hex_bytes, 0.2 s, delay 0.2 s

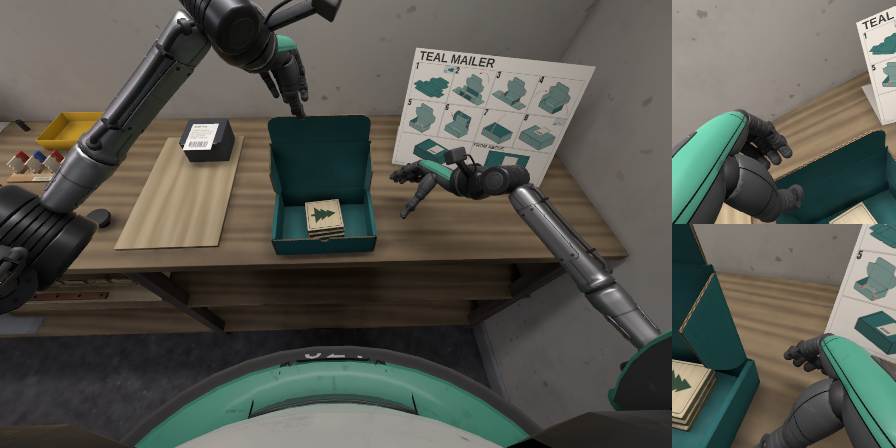R 151 480 414, -61 79 -5, -6 2 100, 96, tips 15 -11 124, 21 104 125, 4 105 125, -13 105 122, -28 103 103. L -62 265 434, 20 97 11, 4 11 -99, 31, tips 15 -24 124, 21 -70 125, 4 -70 125, -12 -71 122, -27 -72 109. Base. Head -1 55. Camera 1437, 0 82 57, 100 0 0

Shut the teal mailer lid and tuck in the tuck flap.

7E08598C98E18CE711000800800800800800800800800800800800800800800800800800800800800800ABD800800800800800800800800800800800800800800800800800800800800
